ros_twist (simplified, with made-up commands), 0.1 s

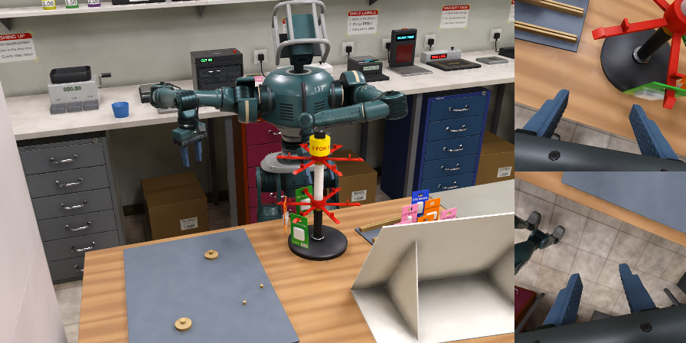R 379 -422 248, -1 1 -100, 70 -72 -1, 46. L 400 15 155, 52 15 -84, 29 -96 1, 76. Base. Camera 1918 -321 907, -90 7 -42, 9 100 -3

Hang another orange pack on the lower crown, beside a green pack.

right_twist: {linear: {x: 0.000, y: 0.000, z: 0.000}, angular: {x: 0.00, y: 0.00, z: 0.00}}
right_gripper: {position: 0.046}
left_twist: {linear: {x: 0.061, y: 0.229, z: -0.004}, angular: {x: 0.00, y: 0.00, z: 0.00}}
left_gripper: {position: 0.076}
cmd_vel: {linear: {x: 0.000, y: 0.000}, angular: {z: 0.00}}
